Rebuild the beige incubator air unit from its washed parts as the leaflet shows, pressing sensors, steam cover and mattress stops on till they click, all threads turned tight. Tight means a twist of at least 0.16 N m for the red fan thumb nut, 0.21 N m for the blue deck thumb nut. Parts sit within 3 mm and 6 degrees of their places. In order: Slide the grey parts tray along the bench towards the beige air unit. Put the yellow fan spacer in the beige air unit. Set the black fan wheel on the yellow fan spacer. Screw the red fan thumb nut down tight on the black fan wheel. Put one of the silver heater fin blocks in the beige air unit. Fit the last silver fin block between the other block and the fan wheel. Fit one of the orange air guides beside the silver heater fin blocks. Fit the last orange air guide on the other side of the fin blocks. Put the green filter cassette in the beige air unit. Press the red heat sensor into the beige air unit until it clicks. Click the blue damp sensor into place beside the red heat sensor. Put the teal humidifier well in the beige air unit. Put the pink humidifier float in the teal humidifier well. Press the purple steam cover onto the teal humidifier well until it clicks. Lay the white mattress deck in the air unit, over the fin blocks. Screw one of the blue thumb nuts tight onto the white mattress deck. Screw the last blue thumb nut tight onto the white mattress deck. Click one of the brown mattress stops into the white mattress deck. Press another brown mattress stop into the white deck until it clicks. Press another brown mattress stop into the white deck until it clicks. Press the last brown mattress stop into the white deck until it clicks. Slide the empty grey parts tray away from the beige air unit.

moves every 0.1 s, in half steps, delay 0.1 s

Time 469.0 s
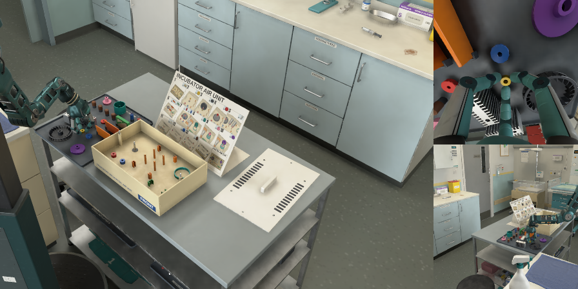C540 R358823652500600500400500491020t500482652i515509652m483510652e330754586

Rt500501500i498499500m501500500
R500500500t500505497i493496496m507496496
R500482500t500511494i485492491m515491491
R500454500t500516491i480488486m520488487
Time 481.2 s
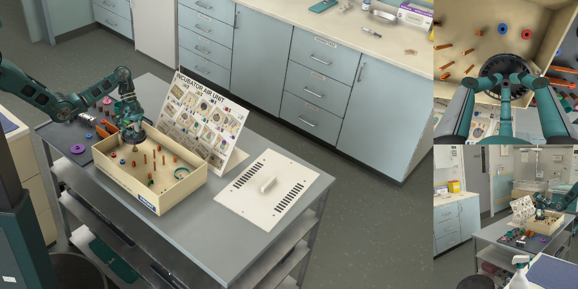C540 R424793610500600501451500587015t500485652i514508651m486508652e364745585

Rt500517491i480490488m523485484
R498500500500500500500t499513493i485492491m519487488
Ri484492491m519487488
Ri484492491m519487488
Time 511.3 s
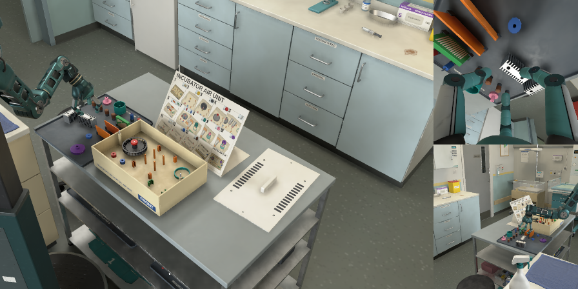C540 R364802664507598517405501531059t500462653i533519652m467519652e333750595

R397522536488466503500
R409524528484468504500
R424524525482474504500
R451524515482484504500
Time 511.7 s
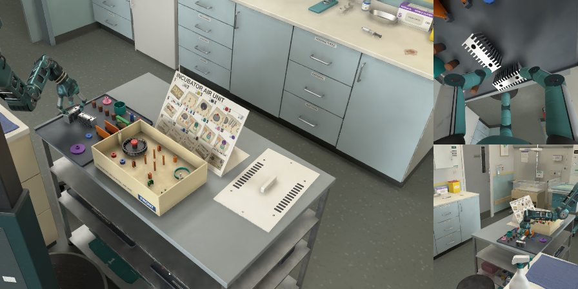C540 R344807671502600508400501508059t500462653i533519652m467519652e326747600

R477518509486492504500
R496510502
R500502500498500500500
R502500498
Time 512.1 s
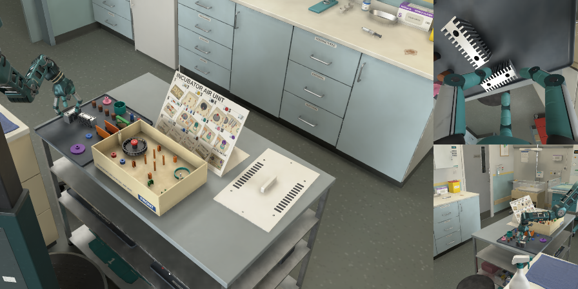C540 R339810672500600500400500503059t500462653i533519652m467519652e324742607

hold
hold
hold
hold
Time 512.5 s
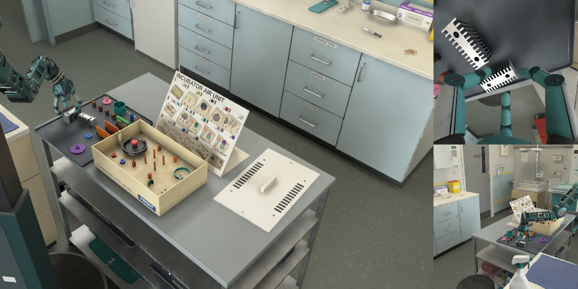C540 R339810672500600500400500503059t500462653i533519652m467519652e324742607

hold
R500500500
R500502500
R500502500
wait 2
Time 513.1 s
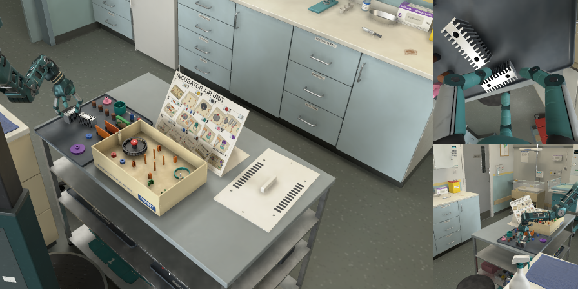C540 R339810672500600500400500503059t500462653i533519652m467519652e324742607

R500518498t500505500i496497500m504498500
R502532498
R500530500t500505500m504498500
R500518502t500505500i496497500m504498500
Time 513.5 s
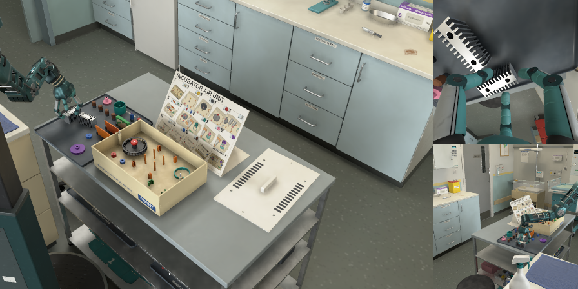C540 R340814672500600500400500503052t500466653i529517652m470517652e324742608

Rt500505500i496498500m504498500
Rt500505500i496498500m504498500
Rt500505500i496497500m504498500
Rt500505500i496498500m504498500
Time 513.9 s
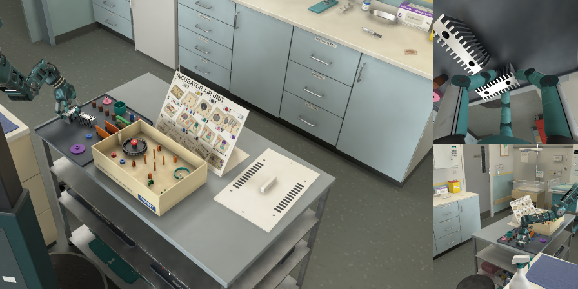C540 R340816672500600500400500503042t500472653i525515652m474515652e324741609

Rt500501500i496497500m504498500
Rt500506498i492496497m508496497
R500502500498500502500t500518492i478487488m522487488
Rt500529484i467481477m534480477
R500500500500500500500t500531482i466480475m536479474
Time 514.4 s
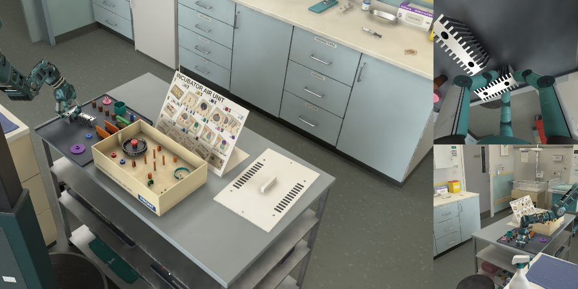C540 R339816672499600500400499503031t500475652i517510650m477513651e324741609

R500496500i472484480
R500478500i475485482m536479474
R500452500m536478474
R504424500i476486483m536478474
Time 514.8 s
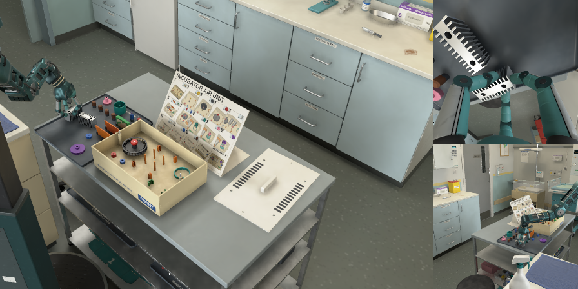C540 R339813672500600500400500503028t500476651i515509649m477513651e324742608

R512406497m535478474
R541408491i476486484m535477474
R573428484500502500500m535477474
R598458477498504500500m535477474
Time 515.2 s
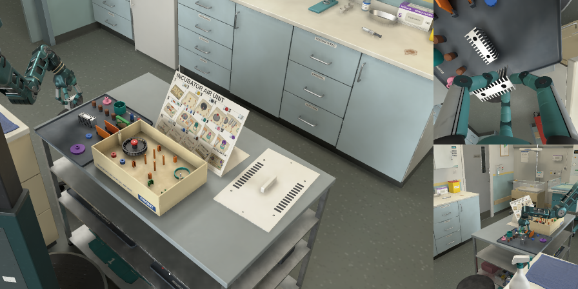C540 R345796671500600500400500503028t500476651i515509649m477513651e325743606

R610478474500504500500m535476474
R614488471500504500500m535476474
R611488468500504498500t499530483m534476474
R608488462500504498500t499530483i477487485m534475474
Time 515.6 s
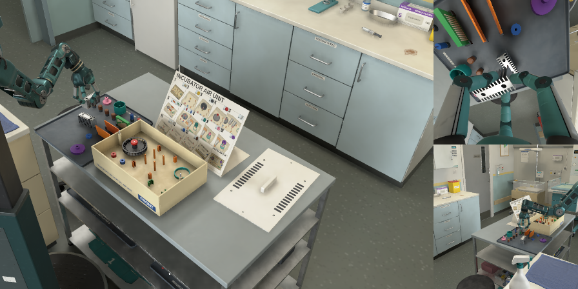C540 R367791665499600500400499506028t500476651i515509649m477513651e334745603

R606488456500504498500t499530483m534475474
R603488450500504500500m534475473
R603488446500504500500t499530483m534474473
R600488441502504500500t499531482i478487486m534474473
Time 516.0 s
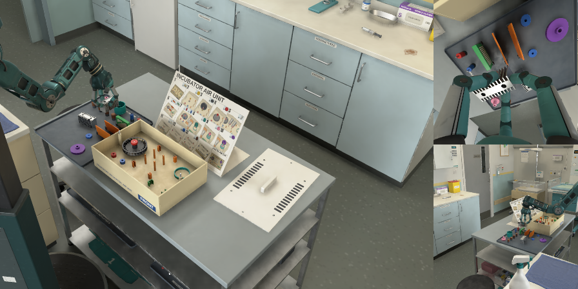C540 R388789656499600500400499509028t500476651i515509649m477513651e344745600

R597488435502504498500t499531482m534474472
R591488430500504498500t499531482m534474472
R589486428500504498500t499531482i478488487m534474472
R584486424500504498500t499531482m534473472
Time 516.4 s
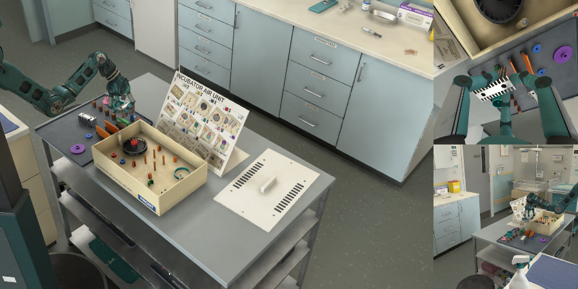C540 R408787642499600500401499512028t500476651i515509649m477513651e352746594

R581488418500504498500t499531482i479488487m535473472
R577488413500506500500t499531482i479488487m535473471
R574488409t499531482m535473471
R568488408500504498500t499531482i480488488m534473471
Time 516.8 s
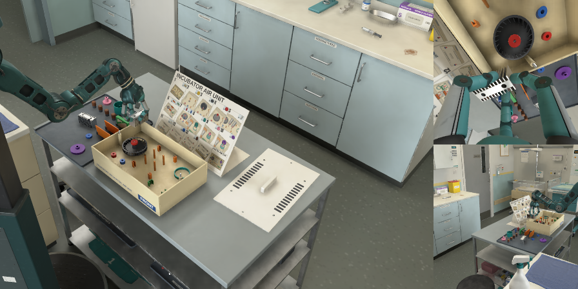C540 R425784625499600500401499515028t500476651i515509649m477513651e359746587

R564488404500504498500t499531482m534473471
R559486401500504498500t499531482m534472471
R555486399500504500500t499530482i481489489m534472472
R551490398500504500500t499530482m534472472
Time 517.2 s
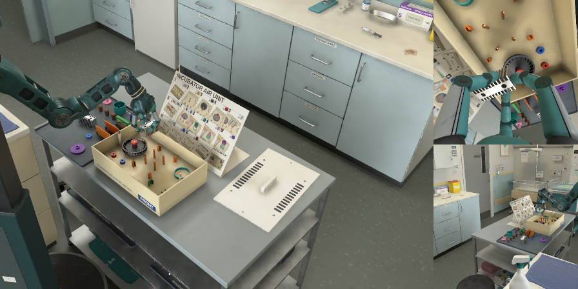C540 R438782606500600500402500517029t500476651i515509649m477513651e365746579

R547494398500504500500t499531482m534472471
R540514407500504498500t499530483m533472472
R534536426t499530482m533472472
R519550456t499530483i482490490m533472472
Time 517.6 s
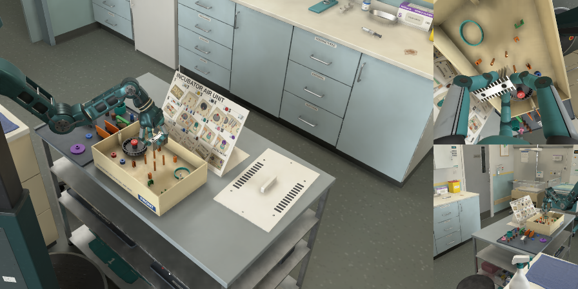C540 R447783586500600500402499520029t500476651i515509649m477513651e370746571

R508544481t499530482m533472471
R500528496t499530482m533471471
R498510500500502500500t499530483i483490491m533471472
Rt499530482m532472472
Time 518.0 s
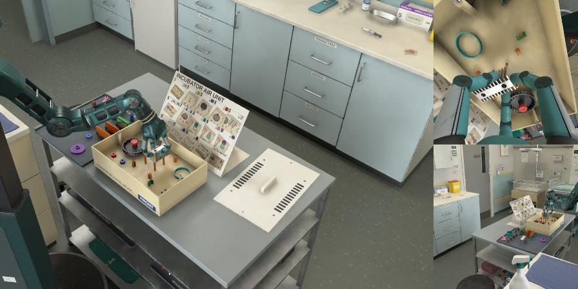C540 R449791581500600500402500520029t500476651i515509649m477513651e369747567

Rt499530482i483491491m532471472
Rt499530482m532471472
Rt499530482i484491491m532471472
Rt499530482m532471472
Rt498530482i484491492m532471472
